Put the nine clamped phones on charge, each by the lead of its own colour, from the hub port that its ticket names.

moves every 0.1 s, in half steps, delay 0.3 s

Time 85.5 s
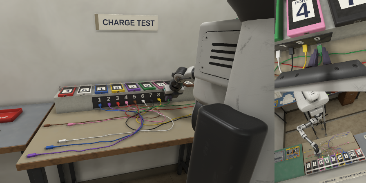C519 R549595476487582556597500523015e614526377

R494500519
R498500508
R499500502
hold
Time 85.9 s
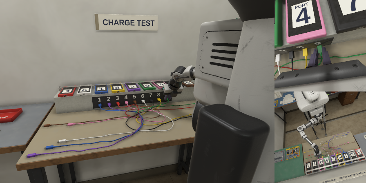C519 R548595479487582555597500523015e612527379

hold
R500500500500500500500
hold
hold
hold
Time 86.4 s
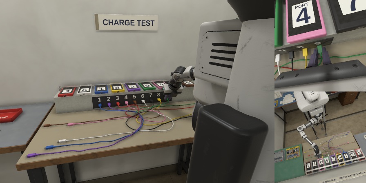C519 R548595479487582556597500523015e612527379

R500500500500500500510
R497500501
hold
R498496499
R502486492
R510474482502502501500
R531464473502518501500
R555460471500536500500
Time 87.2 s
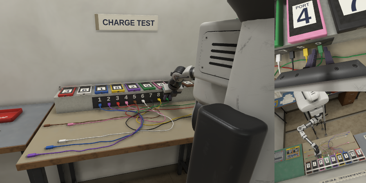C519 R548594478487582556597500523025e613526379

R574468481499550502500
R584480494499558502500
R585492503498562499500
R585496512498564499500
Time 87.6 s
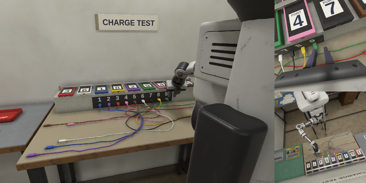C519 R558586473499581558600500502025e616520373

R583498516500564500500
R582500518500564500500
R582502518500562500500e476496528
R582504518498562499500
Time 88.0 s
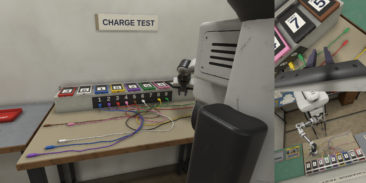C519 R575585475523582552591500459025e614518374

R584506514501562498500
R578512511500560500500
R568528510500548500500
R552538508500534500500
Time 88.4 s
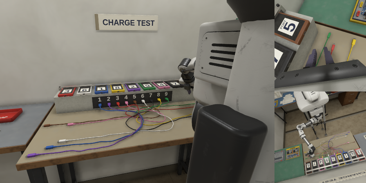C519 R591586478543582537565500424025e610519380

R531538506501518498500
R516526504501508498500
R504514502
hold
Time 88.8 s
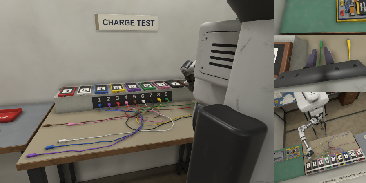C519 R603592479552582524542500409025e607524384

hold
hold
R507508504
R515518506
R522530510
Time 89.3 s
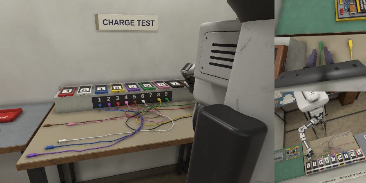C519 R603594479552582524542500409025e606525385

R524536511498500499500
R520532509
R513524505
R504512500
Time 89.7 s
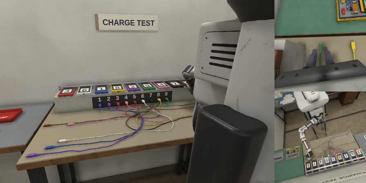C519 R607599481552582523542499409025e606529386

R500506500
hold
R500500500500500500475
hold
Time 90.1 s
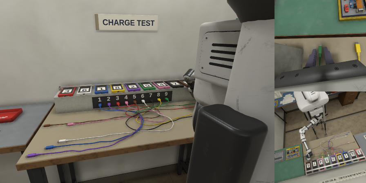C519 R609603482553582523542499409025e606531386

hold
hold
hold
hold
hold
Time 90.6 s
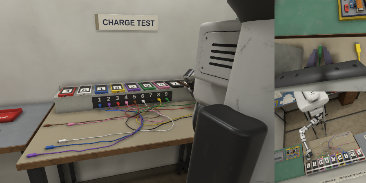C519 R609603482553582523542499409012e606531386

hold
R500484500
R496464498500496500500
R484434491500482500500
R467416482499466502500
R444408474499452502500
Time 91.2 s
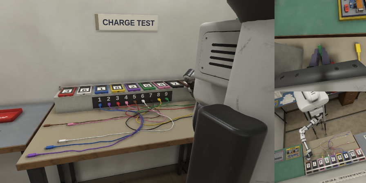C519 R609601482553582523542499409011e607529386

R423416466500444500500
R398440465500440500500
R381464464499438502500
R366484465499438502500
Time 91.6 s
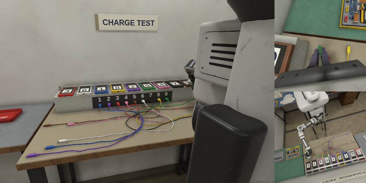C519 R600584478544582536564499423011e613517376

R361492467500440500500
R356496466500440500500
R357498465499440502500
R361498467499442502500
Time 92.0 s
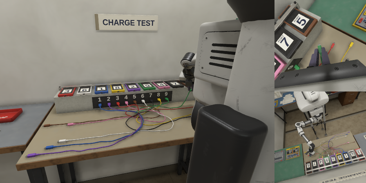C519 R576577471525582551590500456011e615513371

R370498471499446502500
R380500477500452500500
R394502485500462500500e473502533
R411502499500474500500
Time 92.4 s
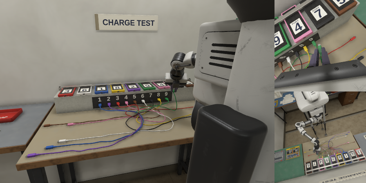C519 R548576464503582557600500496011e613513374

R430502512499484502500
R455502523499490502500
R476502528
R491500525
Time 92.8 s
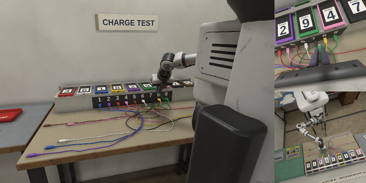C519 R527576463489582556598499520011e606514381

R494500519
hold
R500500504
hold
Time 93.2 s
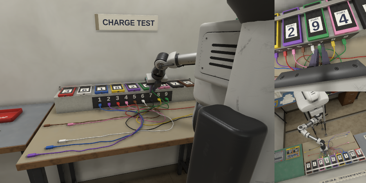C519 R523577467487582555597500523011e603516385

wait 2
R500500504
R498500508501502498500
R497502514
R496500516
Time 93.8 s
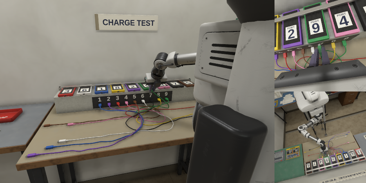C519 R522577468487582555597500523011e603516385

R497500519
R497500519
R496500520
R496500520504500502500
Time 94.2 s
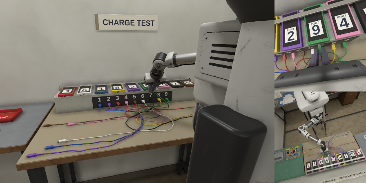C519 R522577471488582556598499522011e601516387

R497500514
R500500504
R501500503
hold
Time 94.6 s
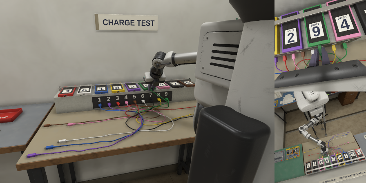C519 R521577472488583555598499522011e600517388

hold
R499500502500500500510
R500500500
hold
R499498497
R500488491
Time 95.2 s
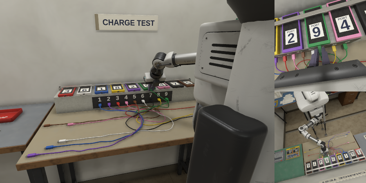C519 R521577472488582555597500522011e601517388

R499476481500498500500
R478468465500488500500
R447468448500472500500
R411478437500456500500
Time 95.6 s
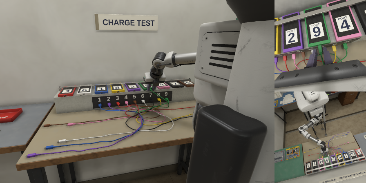C519 R521575471488582556597500522021e601515386

R388492434500446500500
R376500431500442500500
R373500432500440500500
R373500432500440500500
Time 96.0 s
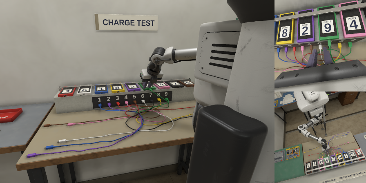C519 R509570461476582552590499543021e600514387

R375502433500440500500
R375504433499442502500
R375508433499442502500
R376516434500442500500
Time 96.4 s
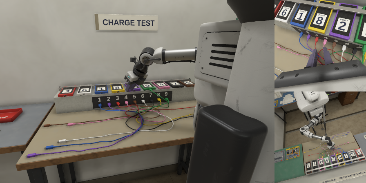C519 R483570447457582538565499576021e591518395

R378526435500442500500
R380538436499442502500
R383548438499444502500
R390558442500448500500
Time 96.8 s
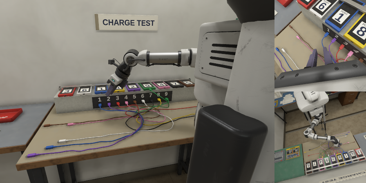C519 R458572434446582517529499596021e574526404

R399564447502454501500
R425564461502466501500
R451558477502480501500
R477542492500492500500
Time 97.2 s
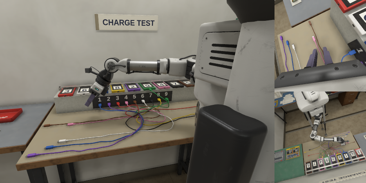C519 R435583422443582495491500600021e554537410

R490526497
R497510501
hold
R500500500
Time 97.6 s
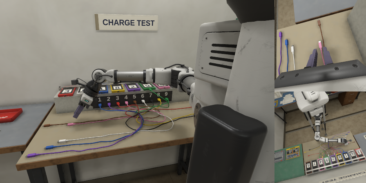C519 R425593418444582487478500598021e546543410

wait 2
R492506498
R484516496500502500500
R476526494
R473532494499502502500
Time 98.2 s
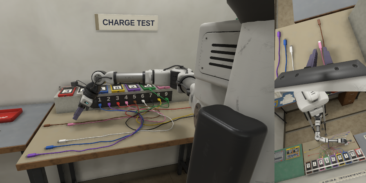C519 R425594418444582487478500598021e546544410

R480528496
R488522498
hold
R500506500
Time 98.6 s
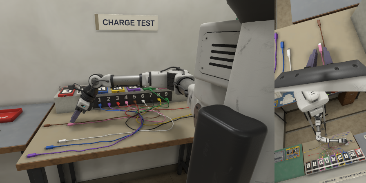C519 R420600417444582488479501598021e542546410

hold
R500500500500500500479
hold
hold
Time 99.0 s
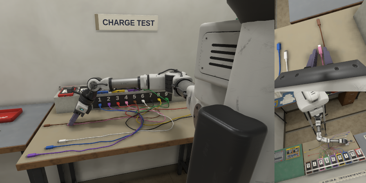C519 R419602417443581488479500598021e541547410

hold
hold
hold
hold
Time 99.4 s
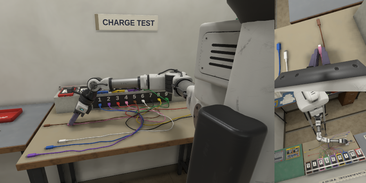C519 R419601417443581488479500598011e541547410

hold
R502486501
R504468502500502500500
R518440510500512500500
R534418521500526500500
R557402534500540500500
R574402541500548500500
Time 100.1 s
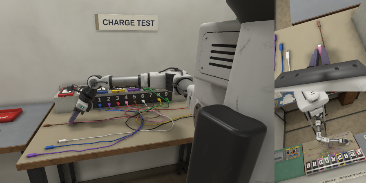C519 R421596417443582489482500598011e543544410

R594416545500550500500
R610438549500550500500
R623464550500548500500
R628482550498544499500
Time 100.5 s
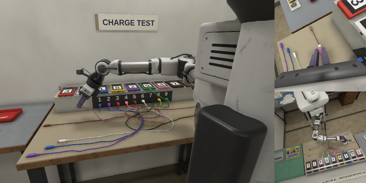C519 R435577425442581508513500599011e558528409

R631494549498540499500
R631498549498540499500
R631500547500540500500
R631500547500538500500
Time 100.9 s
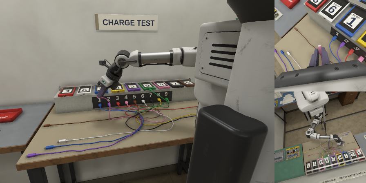C519 R461571435448581525544500590011e579520401

R631500547500538500500
R631498549501540498500
R631498547499540497500
R631498547498540499500
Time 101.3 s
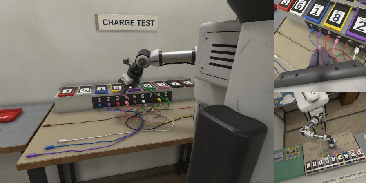C519 R487571444456581539567500575011e597517390

R631498547500540500500
R629500548500538500500
R621502546501536498500
R612506546501534498500e526494464
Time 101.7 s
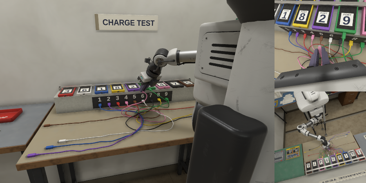C519 R514571453469581549585500553011e609516379

R597512544500530500500e518496476
R582518543500524500500
R561522543500516500500
R541522541501512498500
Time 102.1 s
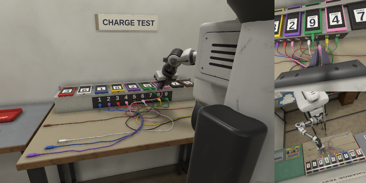C519 R537572462482581555595500532011e615515371

R518514537
R503508531
R497502526500500500500
R497500519
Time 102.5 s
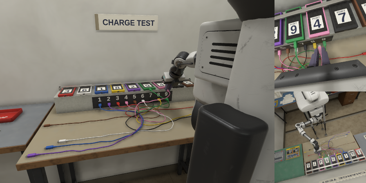C519 R547576470487582556597500523011e615518373

R499498511
R498500504
hold
hold
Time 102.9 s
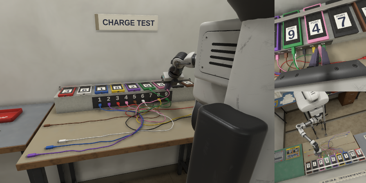C519 R546576474487582556597500523011e614519375

hold
R498498504
R496498507
R495498513
R496498516
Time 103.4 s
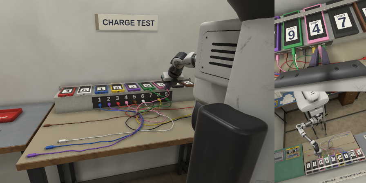C519 R546576475487582556597500523011e613519376

R497500519
R497500519
R496500520
R495500518
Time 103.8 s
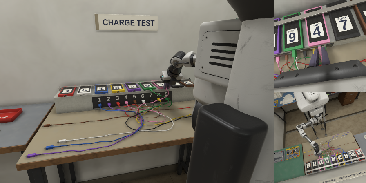C519 R545576477487582556597500523011e612519378

R498500508
R501500503
R499500502
hold
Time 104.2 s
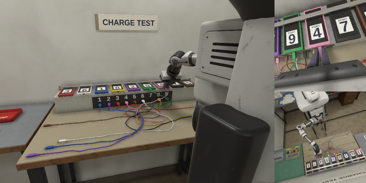C519 R545576478487583555597500523011e611519379

R499500502
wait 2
R499500502500500500510
R500500500
hold
R501498498
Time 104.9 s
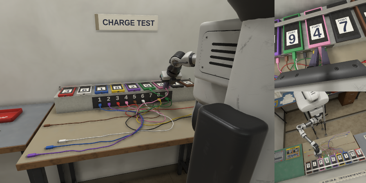C519 R545576478487582556597500523011e611519379

R502486492
R510476482500504500500
R531470469500518500500
R555472462500534500500
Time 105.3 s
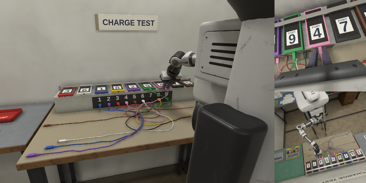C519 R545576478487582556597500523021e611519378

R575482464500550500500
R585496467500558500500e516486470
R590504470500562500500e517504477
R592504471500562500500e515506481
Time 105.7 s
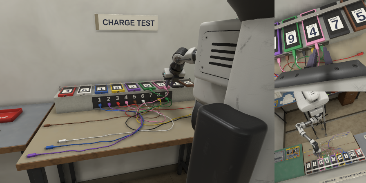C519 R553570472496582557600500507021e615513371

R591502472500564500500e506490485
R589502471500564500500e501484489
R590508470498564499500
R592516471498562499500
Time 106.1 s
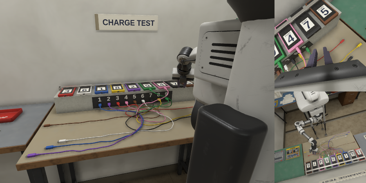C519 R571570466521582554593500464021e618512367

R592530471500562500500
R589542471500562500500
R589558471500562500500
R583570473498558499500
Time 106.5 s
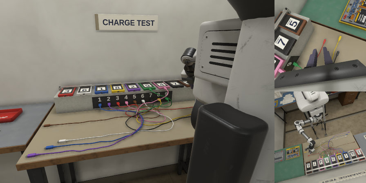C519 R589572459542582539569500428021e618511365

R568576480498544499500
R547570489500528500500
R525550496
R512530500500504500500
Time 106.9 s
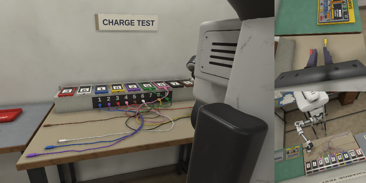C519 R606585453554582519534499406021e619518367

R503512499
hold
R500500500
hold
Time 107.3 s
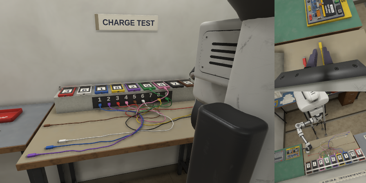C519 R611594453556582514525499403021e620522368

hold
R508508502
R516518504
R526530507501502498500
R525536509
